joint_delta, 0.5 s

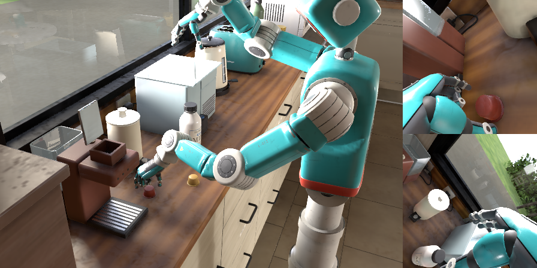R joints 100 6 -45 72 45 -113 44, 415 -25 1248, 0 0 -100, 100 0 0, 63, tips 10 -8 81, 14 69 82, 3 70 83, -8 70 80, -19 69 68. L joints 45 14 -41 62 3 -69 68, 459 133 894, 5 -7 -100, -84 -55 0, 35, tips 10 0 82, 10 -61 83, 4 -29 49, -7 -26 44, -14 -26 40. Torso joints 450. Camera -13 873 1545, 34 -80 -49, -92 -40 2

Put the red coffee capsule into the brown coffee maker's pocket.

L500485497445489545509499i500500500m500500500l500500500
